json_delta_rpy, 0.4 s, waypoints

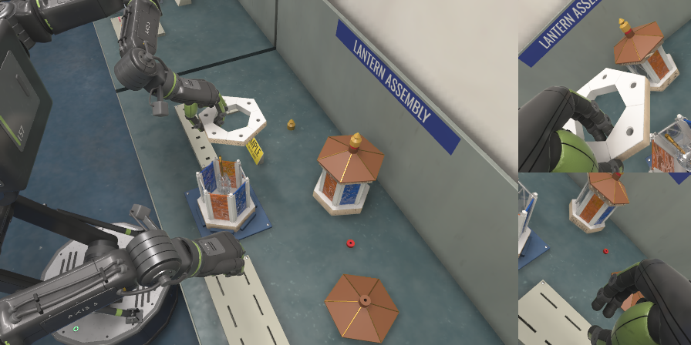R 501 -339 1011, 0 0 -100, 87 50 0, 15, tips 15 32 125, 24 62 126, 6 62 125, -10 40 66, -21 40 59. L 495 1 1060, 11 3 -99, -96 -25 -12, 23, tips 15 -26 124, 23 -64 125, 7 -63 125, -10 -42 56, -22 -42 51. Base. Camera 547 -664 1731, 6 60 -80, 100 -10 0

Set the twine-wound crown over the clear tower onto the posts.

{"right": {"position": {"x": -0.3, "y": -0.3, "z": 0.3}, "thumb": {"thumb_x": 0.0, "thumb_y": -0.2, "thumb_z": 0.0}, "index": {"index_x": 0.1, "index_y": 0.6, "index_z": 0.1}, "middle": {"middle_x": 0.0, "middle_y": 0.5, "middle_z": 0.0}, "ring": {"ring_x": 0.0, "ring_y": 0.0, "ring_z": 0.1}, "little": {"little_x": 0.2, "little_y": 0.0, "little_z": 0.0}}, "left": {"position": {"x": -33.0, "y": -68.8, "z": 3.3}, "rotation": {"roll": -0.1, "pitch": 0.2, "yaw": 1.2}, "grip": 0.09, "thumb": {"thumb_x": 2.8, "thumb_y": -30.2, "thumb_z": -10.9}, "index": {"index_x": -1.4, "index_y": 12.9, "index_z": -4.5}, "middle": {"middle_x": -1.3, "middle_y": 14.8, "middle_z": -6.7}, "ring": {"ring_x": -0.1, "ring_y": -0.2, "ring_z": -0.1}, "little": {"little_x": 0.5, "little_y": 0.4, "little_z": 0.3}}, "base": {"forward": -0.1, "left": 0.1, "turn_left": 0.0}}
